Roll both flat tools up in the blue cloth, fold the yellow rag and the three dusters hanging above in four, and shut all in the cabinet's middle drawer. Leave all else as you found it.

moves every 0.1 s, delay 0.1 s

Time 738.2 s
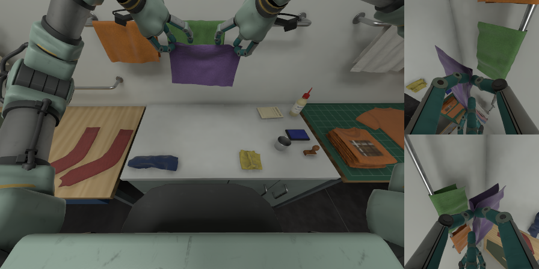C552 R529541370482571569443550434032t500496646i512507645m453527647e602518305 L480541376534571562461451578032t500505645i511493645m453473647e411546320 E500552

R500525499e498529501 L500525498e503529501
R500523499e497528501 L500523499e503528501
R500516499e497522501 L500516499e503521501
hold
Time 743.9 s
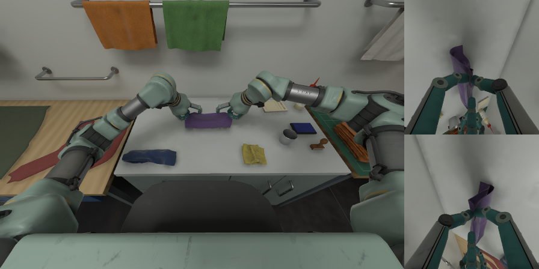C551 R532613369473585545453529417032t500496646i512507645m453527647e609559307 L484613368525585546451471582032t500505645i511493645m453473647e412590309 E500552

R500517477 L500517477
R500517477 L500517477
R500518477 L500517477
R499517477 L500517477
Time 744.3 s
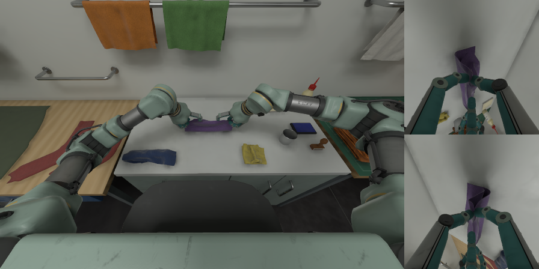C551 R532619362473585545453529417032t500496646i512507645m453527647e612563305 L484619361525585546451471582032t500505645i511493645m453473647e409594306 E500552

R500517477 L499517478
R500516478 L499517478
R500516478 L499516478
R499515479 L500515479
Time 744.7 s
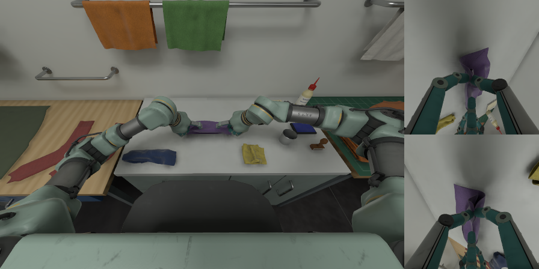C551 R533625355473585545453529417032t500496646i512507645m453527647e613567303 L484625354525585546451471582032t500505645i511493645m453473647e407598302 E500552

R499515479 L500513480
R500513481e502507496 L500513481
R500512482 L500511482
R500509483 L500509483e500511491
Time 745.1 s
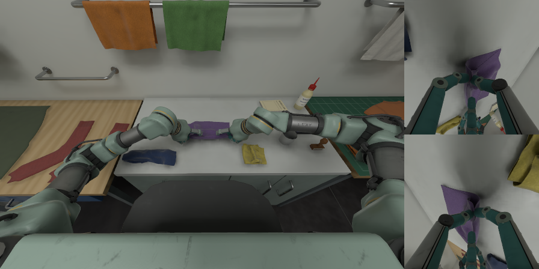C551 R533630349473585545453529417032t500496646i512507645m453527647e615570301 L484630348525585546451471582032t500505645i511493645m453473647e406602299 E500552

R500508484 L500507484
R500506486 L500506486
R500504488 L500504488
R500503490 L500503491
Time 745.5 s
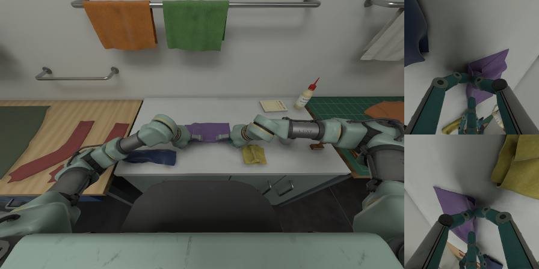C551 R533632345473585545453529417032t500496646i512507645m453527647e615571300 L484632344525585546451471582032t500505645i511493645m453473647e406604297 E500552

R499501493 L500501493
R499500495 L500500495
hold
R500499498
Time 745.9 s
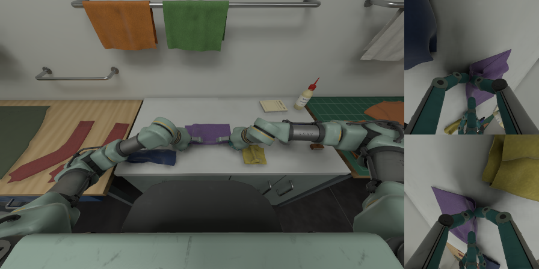C551 R533633343473585545453529417032t500496646i512507645m453527647e616572300 L484633342525585546451471582032t500505645i511493645m453473647e405605296 E500552

R500499499
hold
L499499499
hold
hold
hold
R500499500
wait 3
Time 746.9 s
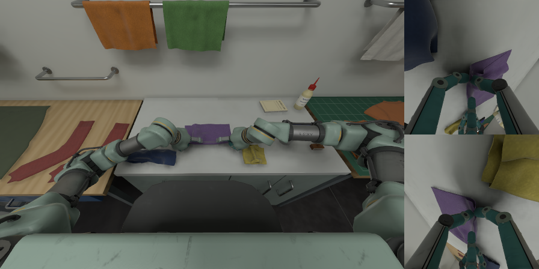C551 R533633343473585545453529417032t500496646i512507645m453527647e616572299 L484633342525585546451471582032t500505645i511493645m453473647e405605296 E500552

Lt500504499i502499501
hold
hold
Lt500504499
Lt500505500
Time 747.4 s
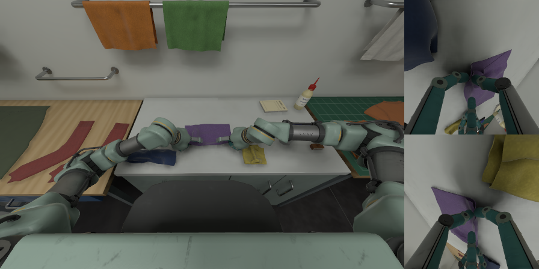C551 R533633343473585545453529417032t500496646i512507645m453527647e616572299 L484633342525585546451471582036t500509644i513492646m453473647e405605296 E500552

Lt500506500
Lt500507501
Lt500508502
Lt500508502
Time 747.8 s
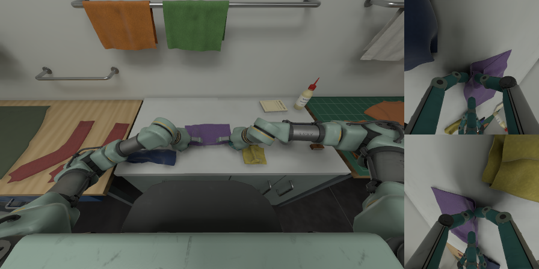C551 R533633343473585545453529417032t500496646i512507645m453527647e616572299 L484633342525585546451471582041t500516644i513492646m453473647e405605296 E500552

Lt500508502
Lt500508501
Lt500507501
Lt500507500
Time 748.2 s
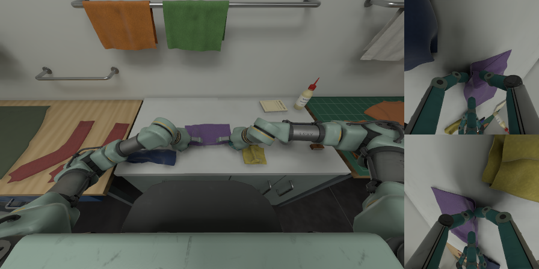C551 R533633343473585545453529417032t500496646i512507645m453527647e616572299 L484633342525585546451471582048t500527646i513492646m453473647e405605296 E500552

Lt500506500
hold
hold
L500499499
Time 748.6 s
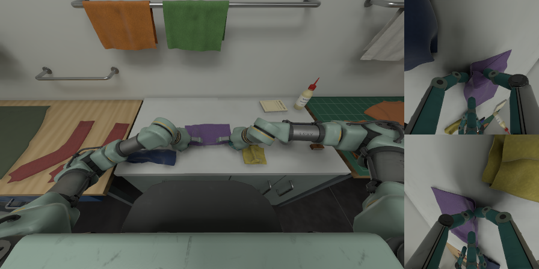C551 R533633343473585545453529417032t500496646i512507645m453527647e616572299 L484633342525585546451471582053t500534646i513492646m453473647e405605296 E500552

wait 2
Rt500496500i502500502
hold
Ri501501501
Rt500496499
hold
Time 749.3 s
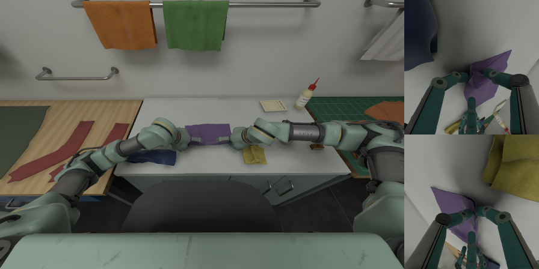C551 R533633343473585545453529417036t500492646i513508647m453527647e616572299 L484633342525585546451471582053t500534646i513492646m453473647e405605296 E500552

Rt500496499
Rt500496499
Rt500496499
Rt500495500
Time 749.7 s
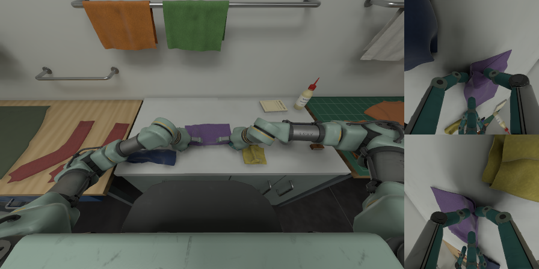C551 R533633343473585545453529417039t500487644i513508647m453527647e616572299 L484633342525585546451471582053t500534646i513492646m453473647e405605296 E500552

Rt500494501
Rt500493502
Rt500493501
Rt500493501
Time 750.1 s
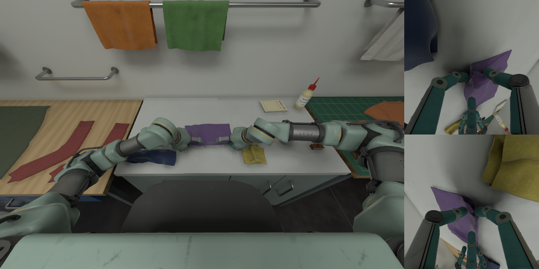C551 R533633343473585545453529417044t500480645i513508647m453527647e616572299 L484633342525585546451471582053t500534646i513492646m453473647e405605296 E500552

Rt500493501
R500498497t500493501
R501497494t500493501 L499498496499500500500
R503495491498500500500t500494500 L498497493
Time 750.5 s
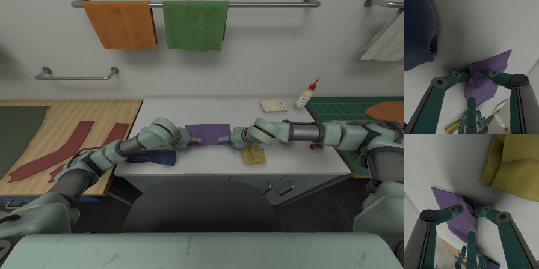C551 R533633343473585545453529417050t500471646i513508647m453527647e616572299 L484633342525585546451471582053t500534646i513492646m453473647e405605296 E500552

R505493488497500500500 L496495489498500500500
R508487488495500500500 L494493488497500500500
R510478491494500500500 L493489490496500500500
R510473494493501500500 L492484493495500500500
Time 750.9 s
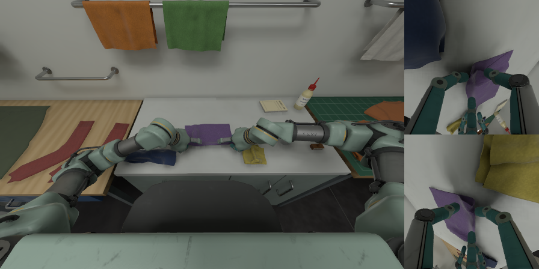C551 R535631340473587542453526416053t500466646i513508647m453527647e618569298 L483632339525586544451473583053t500534646i513492646m453473647e403603296 E500552

R509472497493503499500 L492478495495500500500
R507477498493506499500e501479504 L491475497495500500500
R505482499493510499500 L491475498495500500500
R504486500493513500500 L489477499496499501500
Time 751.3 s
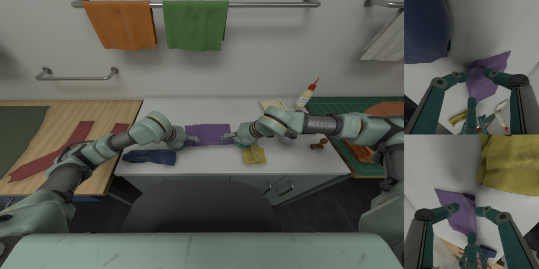C551 R538623339475590536450520416053t500466646i513508647m453527647e619563298 L480626338526589539451477584053t500534646i513492646m453473647e400596300 E500552

R503488500493514500500 L488478499496499501500e493481507
R503489501493515499500 L488480499
R503489502493515499500 L487480499498500501500
R503490503494515499500 L486480499498500501500
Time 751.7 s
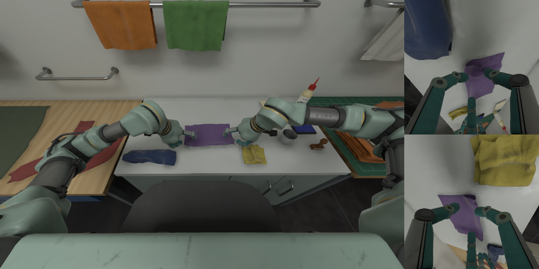C551 R539620339481593532437513423053t500466646i513508647m453527647e617560301 L477619338524590535450480584053t500534646i513492646m453473647e398590301 E500552

R503490503494515499500 L486480499498499501500
R503491503494515499500 L485480500498499501500
R503492504493515499500 L485481500498499501500
R502492505493515500500 L484481501498499501500
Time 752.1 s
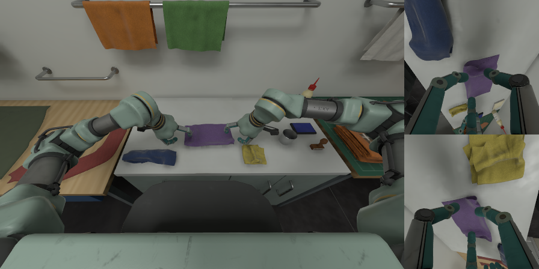C551 R541617340487595528425509434053t500466646i513508647m453527647e615558303 L472613338523591534450481584053t500534646i513492646m453473647e394583302 E500552

R502493506493515500500 L483482501498499501500
R502493507494515500500 L482483501498499501500
R502494507494515499500 L481483501
R501494507494514499500 L481483501498500501500
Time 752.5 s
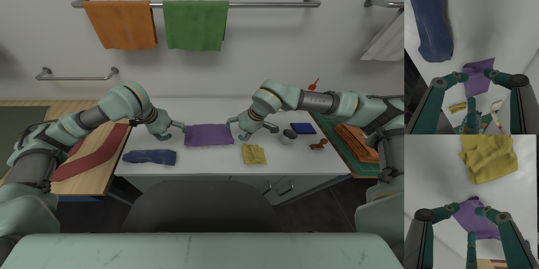C551 R542615342491597522415504447053t500466646i513508647m453527647e612557305 L466608338522592532449483584053t500534646i513492646m453473647e390577301 E500552

R501494508493514499500 L480483501498500501500
R501494509493515499500 L479484502498499502500
R501495510493515500500 L479485502
R501496511494515500500 L478485503498499501500
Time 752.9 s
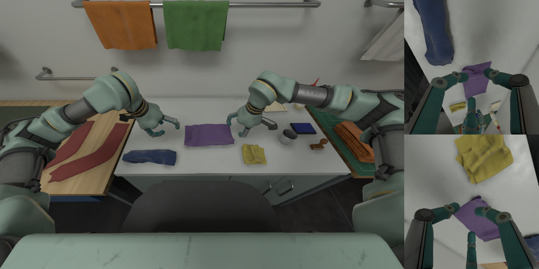C551 R542614345496599516408502462053t500466646i513508647m453527647e609555308 L460603339520593530449484584053t500534646i513492646m453473647e385572299 E500552

R501496511494515500500 L478486503498499501500
R501496513494515499500 L476486504e491494492
R501497513494514499500 L476487504498499501500e489494491
R500497513494514499500 L476489504e492495492
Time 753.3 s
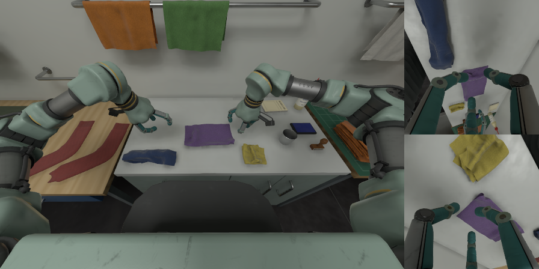C551 R543613349498600509402500478053t500466646i513508647m453527647e605555311 L452599340519594528448485584053t500534646i513492646m453473647e381569296 E500552

R500498513494513499500 L478490504498499501500
R500498512495512500500 L480491503
R501498510496510500500 L483492503499500501500
R501498508497507500500 L486493502
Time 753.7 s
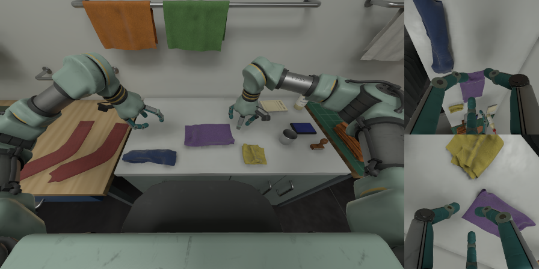C551 R543612353500600503400500492053t500466646i513508647m453527647e602554313 L445596342518595526447487584053t500534646i513492646m453473647e378567293 E500552

R500498505498505500500 L490495501
R500499503 L494496500500500501500
R501499501499502500500 L497498500
hold
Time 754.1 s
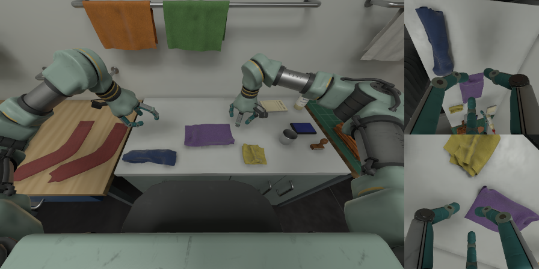C551 R543612355500600500400500498053t500466646i513508647m453527647e600554314 L442595342517595526448486584053t500534646i513492646m453473647e377566292 E500552

R501499499
hold
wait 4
L502498499
hold
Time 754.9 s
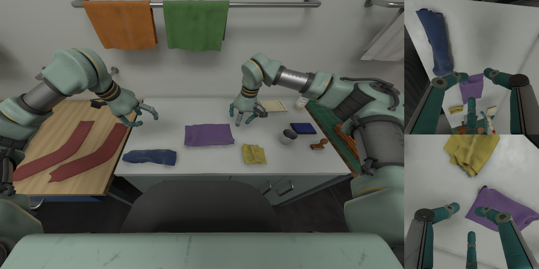C551 R543612355500600500400500498053t500466646i513508647m453527647e600554314 L441595343517595526448486584053t500534646i513492646m453473647e377566292 E500552

hold
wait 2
Rt500493500i497498500m507496500
Rm503498502
Ri497498500m503498502
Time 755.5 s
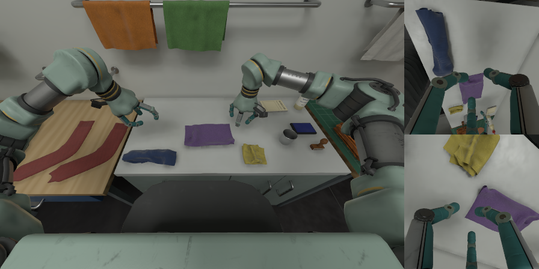C551 R543612355500600500400500498053t500464646i513508647m454526647e600554314 L442595343517595526448486584053t500534646i513492646m453473647e377566292 E500552

Rt500498500i497498500m503498502
hold
Rm503498501 L500499498
Rm503498501
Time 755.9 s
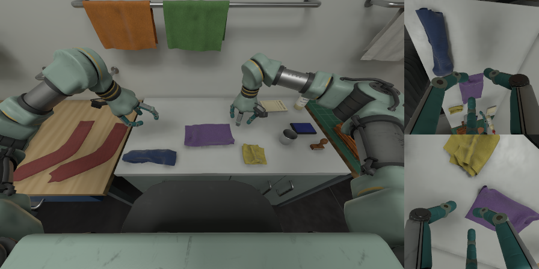C551 R543612355500600500400500498049t500459646i509505647m459523649e600554314 L442595343517595526448486584053t500534646i513492646m453473647e377566292 E500552

Rm503498501
Rm503498501
Rm504498501
Rm504498500
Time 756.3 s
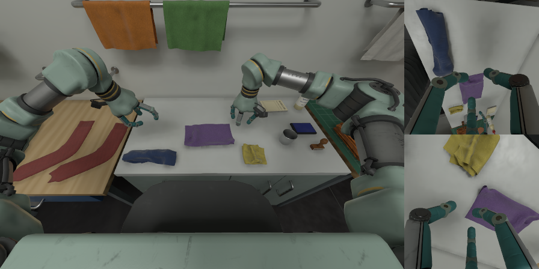C551 R543612355500600500400500498046t500459646i508505647m463521650e600554314 L442595342517595526448486584053t500534646i513492646m453473647e377566292 E500552

Rm505497500
Rm505497500
Rm505497500
R499499499 L502499500t500492500i507496500m508504500
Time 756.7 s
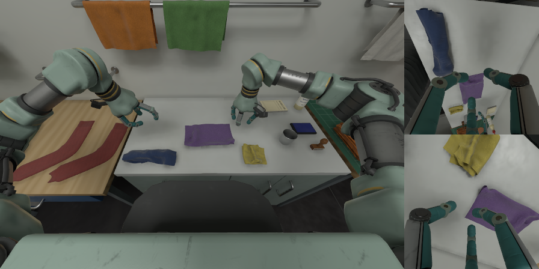C551 R543612355500600500400500498042t500459646i508505647m469518650e600554314 L442595342517595526448486584053t500534646i513492646m453473647e377566292 E500552

R498499499m504498500 L505499501499500499500t500489500m511506500
R496500500 L511499502498500498500t500493500m511506500
R494502501m504498500 L517500504497500497500t500495500m510506500
R491503502m504498500 L523501505497501497500t500498500m510506500
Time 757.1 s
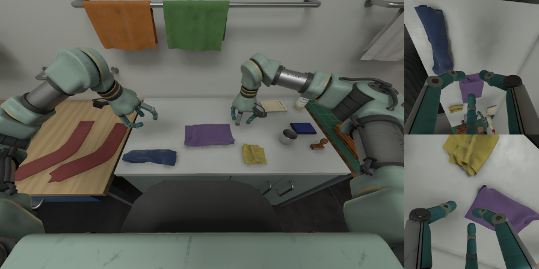C551 R542613356500600500400500498039t500459646i508505647m473516650e599554315 L444595343518595524448489584043t500525646i520488646m465480647e379566294 E500552

R489504502m504498500 L528503507496501496500m510506500
R488505502m504498499 L532504508496501495500m510506500
R487506502m504498499 L533505508495501494500t500499500i499501500m501501500
R487507502m504498499 L534507508495501494500t500495498i494504498m503502498
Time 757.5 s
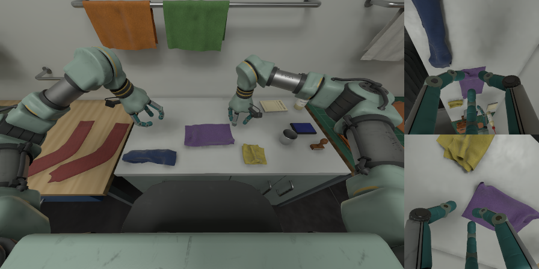C551 R538615357500600500400500498035t500459646i508505647m477513650e596556316 L454597346523595519448495585034t500523646i520488646m475486647e385568299 E500552

R488507502m503498500 L533508508495501494500t500500501i500500501m505503500
R488507502m503498500 L533510508495501494500t500501501i502499501m504502501e527516517
R488507501m503498499 L532510508495501494500e527517516
R489508501m504498499 L531511507495501494500t500501500m502501500e527518514
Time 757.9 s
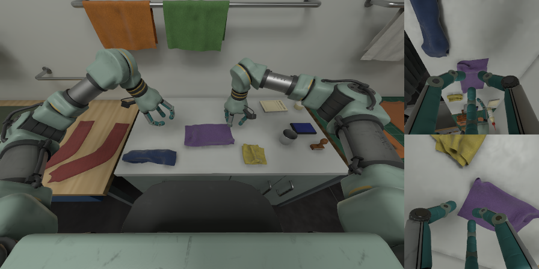C551 R534617358500600500400500498033t500459646i508505647m481511649e592557318 L465600349530594513449504586030t500522647i519489647m478488647e393572305 E500552

R490508501m504498499 L530512507495501494500
R490508501m503498499 L530513506494501494500
R491509500m503498499 L529514506495502494500
R491510500m503498499 L529514506495502494500
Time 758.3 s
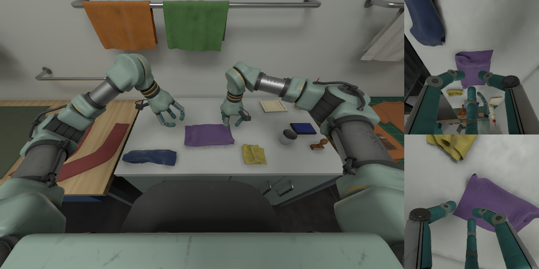C551 R529622359500600500400500499030t500459646i508505647m485509648e588561320 L471606352536593507451512586030t500523647i520488647m480488647e396577309 E500552

R492510500m503498499 L528514506495501494500
R493509500m503498499 L527514505496501495500
R494509500m503498499 L527516504497500497500
R494510499m503498499 L529517504498500498500
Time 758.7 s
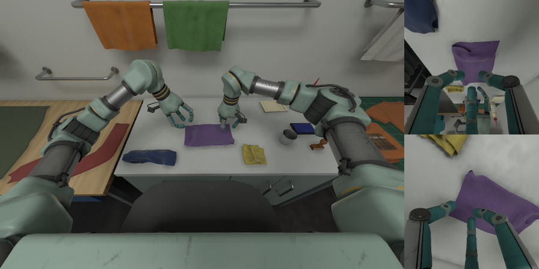C551 R526626360500600500400500499027t500459646i508505647m488507647e585564320 L482612354542591501454520586030t500523647i520488647m480488647e405583312 E500552

R493511498m503498499 L530519504
R494512498m502499500 L530522504
R494512499 L529524504
R495512499 L526525503e528521501
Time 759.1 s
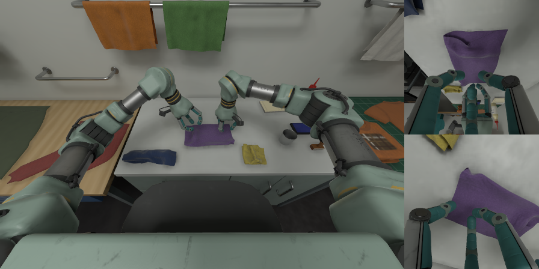C551 R524630360500600500400500499025t500459646i508505647m491505647e583567321 L491619356542591500454522586030t500523647i520488647m480488647e414588314 E500552

R496513499 L522526502
R498512499 L516526501
R499512499 L509526501
R499510499 L504524500
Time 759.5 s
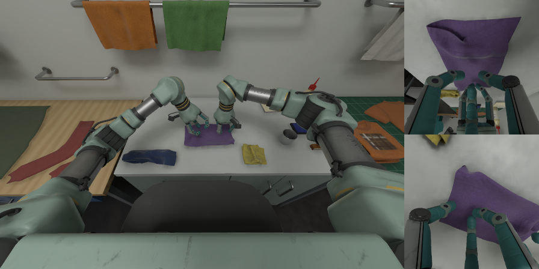C551 R525632359500600500400500498025t500459646i508505647m491505647e583567320 L499626356542591500453522586030t500523647i520488647m480488647e422593312 E500552

R499509498 L501522499
R500507499 L499518499
R500505499 L499513499
R500503499 L499508499
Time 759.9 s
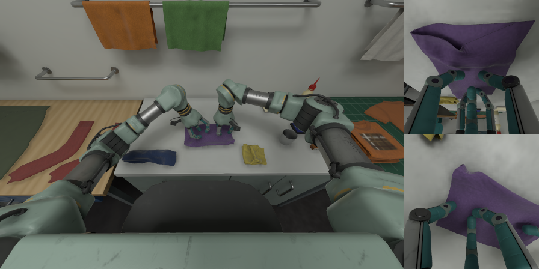C551 R524635359500600500400500498025t500459646i508505647m491505647e583569319 L499633356542591500453522586030t500523647i520488647m480488647e423597310 E500552

hold
hold
hold
hold
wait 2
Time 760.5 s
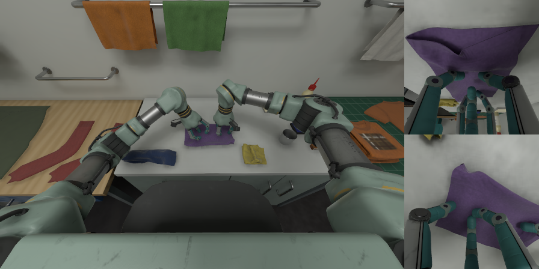C551 R524636359500600500400500498025t500459646i508505647m491505647e583569320 L499634356542591500453521586030t500523647i520488647m480488647e423598309 E500552

L499499499
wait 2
L498498499
L496498499
L492499499
L490499499
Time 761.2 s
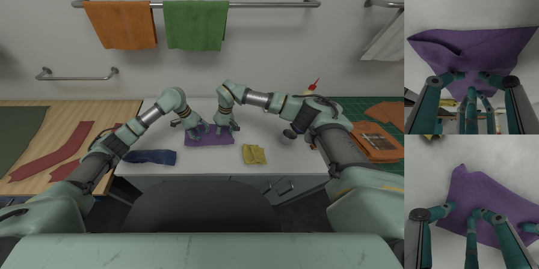C551 R524636359500600500400500498025t500459646i508505647m491505647e583569320 L498634356542591500453522586030t500523647i520488647m480488647e422598309 E500552

L488499499
L488499499
L488499499
L489499499
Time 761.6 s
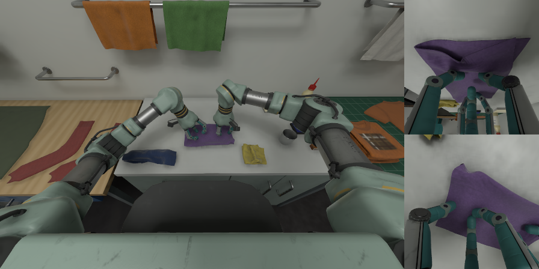C551 R524636359500600500400500498024t500459646i508505647m491505647e583569320 L495634356542591500453521586030t500523647i520488647m480488647e419598308 E500552

L489499499
L488499499
L488499499
L489499500
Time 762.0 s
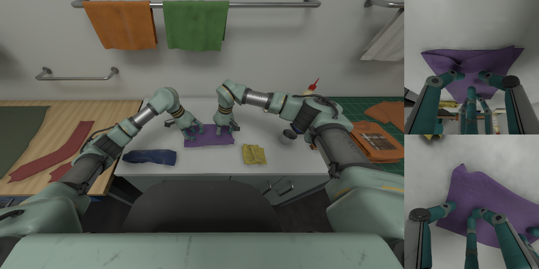C551 R524636359500600500400500498024t500459646i508505647m491505647e583569320 L491634356542591500453522586030t500523647i519488647m480488647e416597307 E500552

L490499500
L492499499
L495499499i503501501
Li503501501
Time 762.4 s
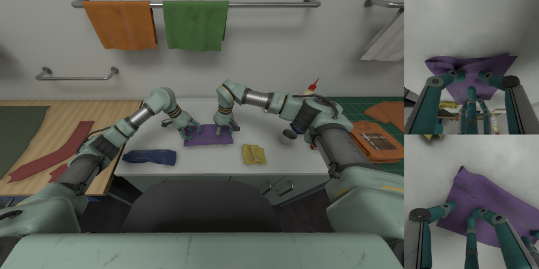C551 R524636359500600500400500498025t500459646i508505647m492505647e583569320 L488634356542591500453522586029t500523647i518488646m480488647e414597306 E500552

hold
L500499499
Li502500500
hold
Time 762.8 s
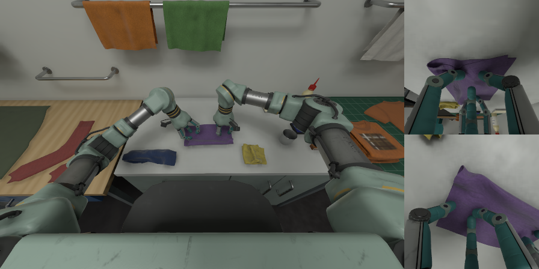C551 R524636359500600500400500498024t500459646i508505647m492505647e583569320 L487634356542591500453522586030t500523647i521489647m480488647e414597306 E500552

hold
Li501500500
L498499499
L494498499i500499500
L488497499
L482495499e490500496
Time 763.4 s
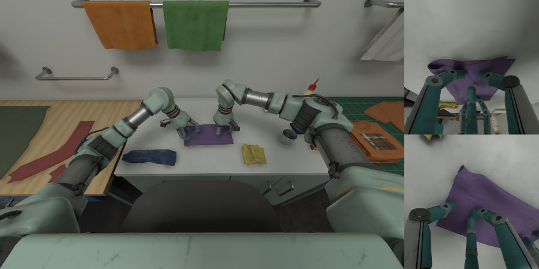C551 R524636359500600500400500498024t500459646i508505647m492505647e583569320 L487634356542591500453522586030t500523647i520488647m480488647e414597306 E500552

L478489499e487496496
L476480499i499500500
L475473498501500501500
L475470498503500502500
